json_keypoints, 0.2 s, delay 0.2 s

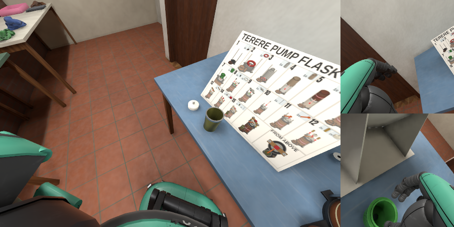R 592 -398 98, 0 0 -100, 36 93 0, 43, tips 15 18 125, 24 74 125, 6 76 126, -10 40 66, -21 39 60. L 431 371 471, 30 -21 -93, -76 54 -36, 96, tips 15 12 123, 21 -106 124, 4 -106 125, -13 -107 122, -28 -104 102. Base. Head 19 41. Camera 178 27 449, 54 24 -81, 31 -95 -8
{"right": {"points": [591.9, -397.9, 217.5, 580.8, -427.3, 97.5, 603.4, -368.9, 97.5], "thumb": [15.3, 17.8, 124.6], "index": [24.0, 74.5, 125.4], "middle": [6.2, 76.4, 125.5], "ring": [-9.6, 40.3, 66.0], "little": [-21.1, 39.4, 59.7]}, "left": {"points": [395.2, 395.4, 583.3, 386.6, 402.0, 450.4, 474.8, 339.3, 492.3], "thumb": [15.1, 12.0, 123.1], "index": [21.1, -105.7, 124.2], "middle": [4.0, -106.2, 125.3], "ring": [-12.5, -106.9, 121.5], "little": [-28.1, -104.4, 102.2]}, "base": [0.0, 0.0, 0.000], "head": [0.330, 0.721]}

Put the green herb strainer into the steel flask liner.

{"right": {"points": [591.6, -398.7, 212.3, 571.6, -450.8, 92.4, 611.7, -347.1, 92.2], "thumb": [15.3, -6.0, 124.7], "index": [23.7, 100.6, 125.6], "middle": [6.3, 100.8, 125.7], "ring": [-9.6, 40.3, 66.1], "little": [-20.9, 39.4, 59.8]}, "left": {"points": [395.8, 395.3, 583.1, 387.2, 401.9, 450.3, 475.4, 339.2, 492.1]}}
